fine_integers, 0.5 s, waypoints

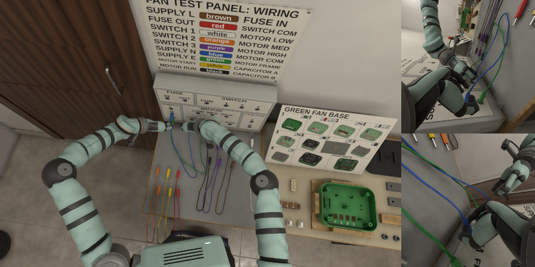R 660 101 50, 43 2 -90, -5 100 0, 1, tips 16 30 90, 15 48 93, 6 38 52. L 634 205 104, 54 -14 -83, 0 99 -17, 10, tips 14 -23 91, 14 -56 92, 5 -36 62. Base. Camera 223 -11 1146, 35 5 -93, 14 -99 0
66016,10129,5046,-629,26978,98,87,1604,2951,9014,1529,4751,9251,562,3846,5179,63406,20475,10391,-671,25631,-2180,1026,1421,-2316,9057,1440,-5556,9153,506,-3650,6230,0,0,0

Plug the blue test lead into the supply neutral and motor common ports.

66693,10106,5160,-626,26972,104,0,1695,3924,8630,1684,3724,8686,564,3763,5250,63424,20553,10436,-670,25637,-2178,1056,1441,-2263,9045,1420,-5521,9147,471,-3680,6187,45,-7,-8
